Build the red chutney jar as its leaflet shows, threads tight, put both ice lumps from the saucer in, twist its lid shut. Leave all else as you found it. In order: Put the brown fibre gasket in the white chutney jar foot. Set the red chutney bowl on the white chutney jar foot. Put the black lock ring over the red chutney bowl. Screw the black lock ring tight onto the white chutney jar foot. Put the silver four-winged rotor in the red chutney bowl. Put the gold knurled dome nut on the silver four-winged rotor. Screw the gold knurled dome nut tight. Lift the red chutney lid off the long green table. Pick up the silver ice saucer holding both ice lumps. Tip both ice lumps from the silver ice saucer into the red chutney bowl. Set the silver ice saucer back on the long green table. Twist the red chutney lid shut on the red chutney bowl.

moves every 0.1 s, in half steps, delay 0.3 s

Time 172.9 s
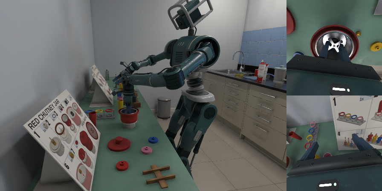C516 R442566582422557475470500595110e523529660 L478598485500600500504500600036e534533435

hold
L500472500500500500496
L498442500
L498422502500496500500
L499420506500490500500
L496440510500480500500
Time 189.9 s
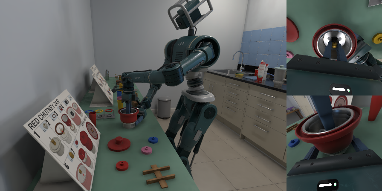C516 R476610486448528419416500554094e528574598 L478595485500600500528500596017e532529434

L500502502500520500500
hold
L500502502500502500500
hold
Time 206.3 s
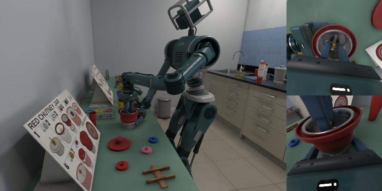C516 R476610486449528419416500554094e528574598 L478595485500600500435500424027e535540437

L500500500500394500500
L500500502502394500500
L498500500502394500500
L500500500500394500500
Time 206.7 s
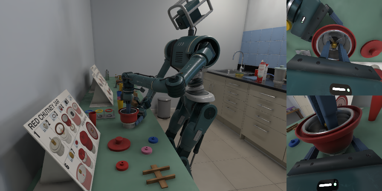C516 R476610486448528419416500554094e528574598 L478595485500600499518500402027e537544439

L500500500500396500500e506516511
L500500500500396500500
L500500500502394500500
L500500500502394502500
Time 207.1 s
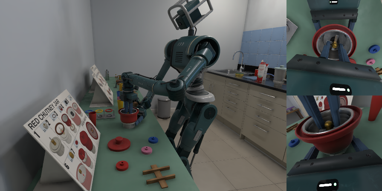C516 R476610486448528419416500554094e528574598 L478595485500600500576500435027e538548441

L498500498500394502500e505522515
L500500500500402500500
L500500500500438500500
hold
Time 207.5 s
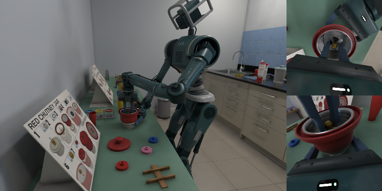C516 R476610486448528419416500554094e528574598 L478595485500600500600500508027e540553444

L500500500500498500500
hold
L500500502500504500480
L500500502500516500500
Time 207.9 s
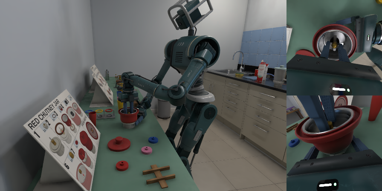C516 R476610486448528419416500554094e528574598 L478595485500600500585500553027e541556447

L500500500500536500500
L498500498500566500500
L498500498498592500500
L498500498498604500500
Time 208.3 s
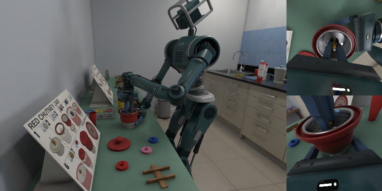C516 R476610486448528419416500554094e528574598 L478595485500600500591500541017e541555446

L500500500500606500500e491470480
L500500500500606500500
L498500500498606500500
L498500500498604500500
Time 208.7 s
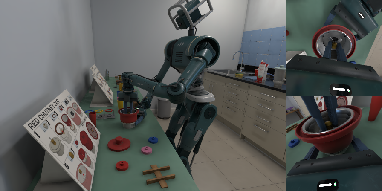C516 R476610485448528419416500554094e528574598 L478595485500600500598500479017e539552444

L498502500500604500500
L498502500500606500500
L498502500500606500500
L498502500500606500500
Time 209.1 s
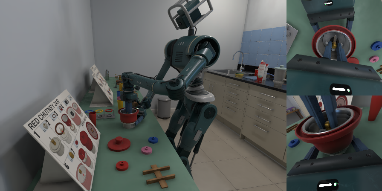C516 R476610486448528419416500554094e528574598 L478595485500600500547500412017e538546440

L498502502500606502500
L498502502500606502500e492476490
L498502502498606500500
L500502502498606500500
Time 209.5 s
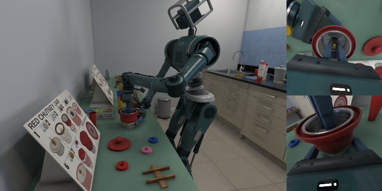C516 R476610486448528419416500554094e528574598 L478595485500600500470500405017e537542438

L500502502500604500500
L500502502500606500500
L500502502500606500500
L500502502500606500500
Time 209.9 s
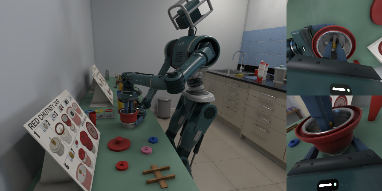C516 R476610486448528419416500554094e528574598 L478595485500600499411500454017e535537436

L502502502500604500500
L502502502500606500500
L502502502500606500500
L502502502500606498500
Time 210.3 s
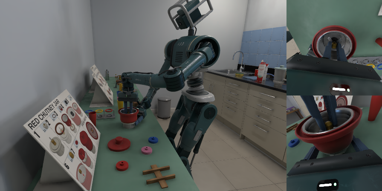C516 R476610486448528419416500554094e528574598 L477595485500600499405500530017e534534436

L502502502500606498500e492482499
L502502502500606500500
L502502500500606500500
L502502500498606500500
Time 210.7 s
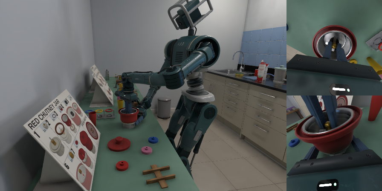C516 R476610486448528419416500554094e528574598 L477595485500600500446500584017e533532435

L502502500498598500500
L502502500500562500500
L502502500500522498500
hold
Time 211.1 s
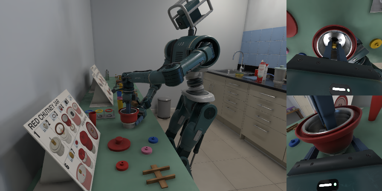C516 R477610486449528419416500554094e528574598 L477595485499600500521501598017e532529435

hold
L500502500500484500510
L500502500500462500500
L500502500500432500500
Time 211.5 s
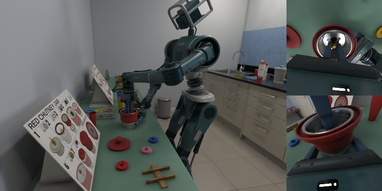C516 R477610486449528419416500554094e528574598 L478595485500600500538500592017e532528435

L500500500500408500500e502506500
L498500500502396500500
L498498500502394500500
L500500498500394500500
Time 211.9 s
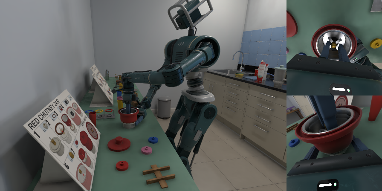C516 R476610485448528419416500554094e528574598 L478595485500600500493500600027e532530435

L500500498500394500500
L500500500500396500500
L500500500500394500500e502508502
L500500502500394500500
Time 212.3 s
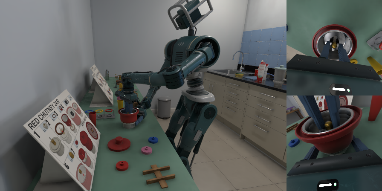C516 R476610486448528419416500554094e528574598 L478595485500600500424500565027e534533435

L500500502500396500500
L500500500500396500500
L500500500500394500500
L500500500500394500500
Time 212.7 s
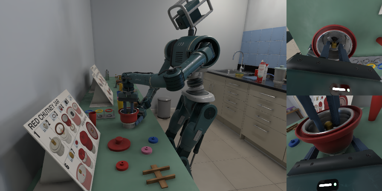C516 R476610486448528419416500554094e528574598 L478595485500600500400500493027e534536436

L500500500500394500500
L500500500502396500500e506512503
L500500500500394502500
L498500500500394502500
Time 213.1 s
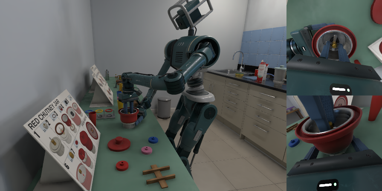C516 R476610486448528419416500554094e528574598 L478595485500600500435500424027e535540437

L500500500502394500500
L500500500502394500500
L500500500500396500500
L500500500500396500500e505514509
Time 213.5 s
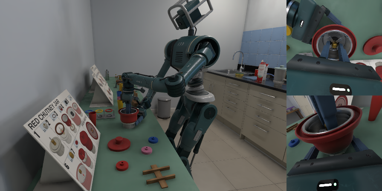C516 R476610486448528419416500554094e528574598 L478595485500600500508500400027e537543439

L500500500502394500500
L500500500502394500500
L500500500500394500500
L498500500500396500500
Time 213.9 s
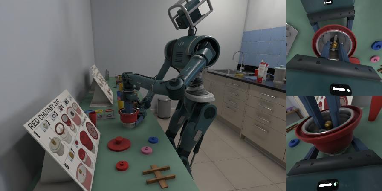C516 R476610486448528419416500554094e528574598 L478595485500600500569500427027e538546440

L498500500500396500500e506520513
L500500500500394500500
L500500500500402502500
L500500500500440502500
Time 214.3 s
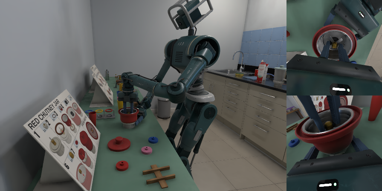C516 R476610486448528419416500554094e528574598 L478595485500600500600500497027e539551443

L500500500500478500500
hold
L500500500
L500500500500504500480
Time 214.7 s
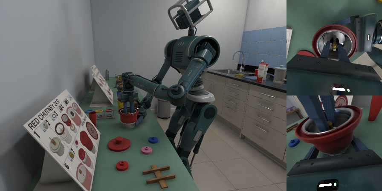C516 R476610486448528419416500554094e528574598 L478595485500600500585500552027e541556447

L500500500500518500500
L500500500500536500500
L500500500500566500500
L500500500500592500500e491474480
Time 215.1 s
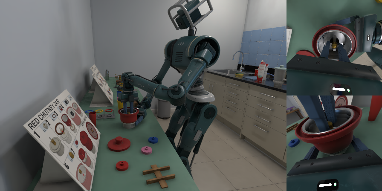C516 R476610486448528419416500554094e528574598 L478595485500600500587500550027e541556447

L500500500500602500500
L498500498498604500500
L498500500498606500500
L498500500500604500500
